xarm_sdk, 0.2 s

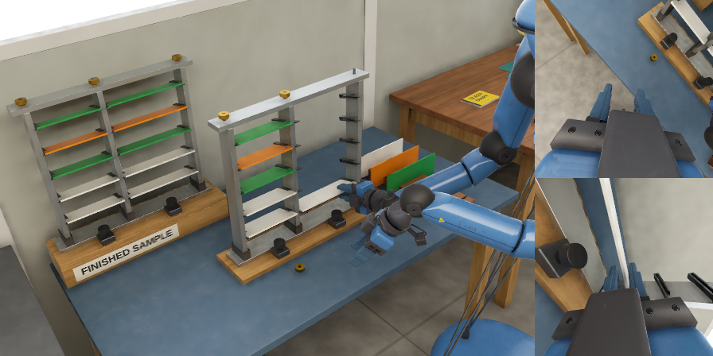R 575 -155 112, 84 -48 -25, 21 -13 97, 20. L 413 233 204, 59 3 -81, 15 -99 7, 42. Base. Camera 117 1239 1074, 39 -76 -52, -90 -42 -7
right.set_servo_cartesian([574.7, -155.0, 112.0, 104.4, -0.2, 60.0])
right.set_gripper_position(184)
left.set_servo_cartesian([413.2, 232.6, 204.1, 175.0, -35.7, 11.5])
left.set_gripper_position(379)
base.move(0.0, 0.0, 0.0)

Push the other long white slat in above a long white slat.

right.set_servo_cartesian([558.0, -145.6, 116.7, 104.4, -0.1, 60.1])
left.set_servo_cartesian([413.0, 232.4, 204.2, 175.0, -35.7, 11.5])
base.move(-0.1, -0.1, 0.0)
